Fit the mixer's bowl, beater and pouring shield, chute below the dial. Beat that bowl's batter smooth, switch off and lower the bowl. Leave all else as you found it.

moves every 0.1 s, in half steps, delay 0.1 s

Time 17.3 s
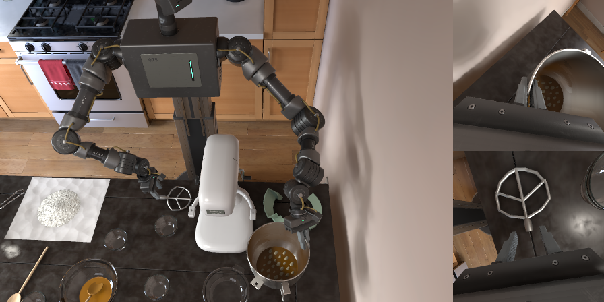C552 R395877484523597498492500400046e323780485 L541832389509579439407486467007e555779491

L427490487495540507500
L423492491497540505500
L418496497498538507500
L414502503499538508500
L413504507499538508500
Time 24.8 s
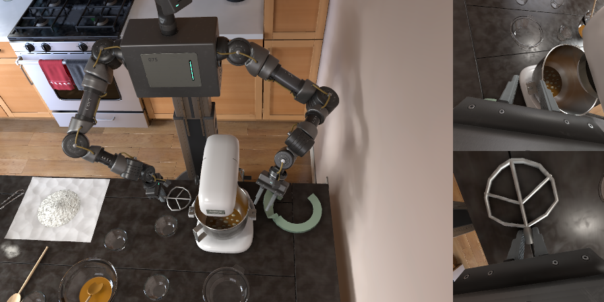C552 R397889483521598497491499400018e330787487 L507827431457578455416483551040e572774512

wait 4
R501498502
hold
hold
hold
R500478500 L514510507498498501516
R500454500 L531524516497496503518
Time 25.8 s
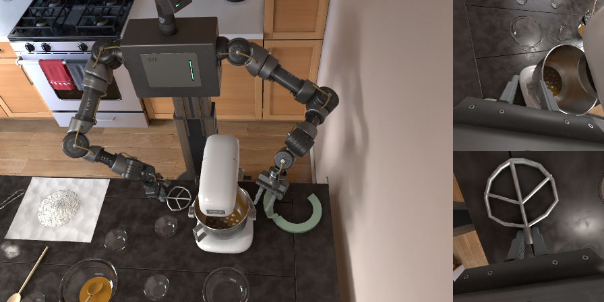C552 R398888484521598497491499400018e329787487 L508827431457578455415483551040e573774513

R502432499503506497500 L556542527493492504500
R507424502509512495500 L572554531490490503500
R513434503518522490500 L580562535487488503500
R517448502528530487500 L583562535486488501500
R522454498536538484500 L582564537486488501500
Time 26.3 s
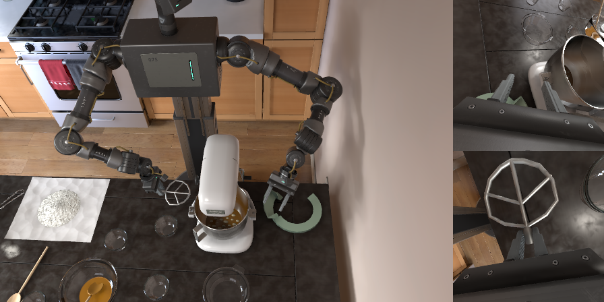C552 R399873484525597503480508402018e325779484 L523839438459574446412484545058e580771530

R523452497537542482500 L583562535484488500500
R523452497539542484500 L582562537484486500500
R523450497539542484500 L582560537484486500500
R523446494541544484500 L583562538484484500500
R521446491540542485500 L583560538483484498500
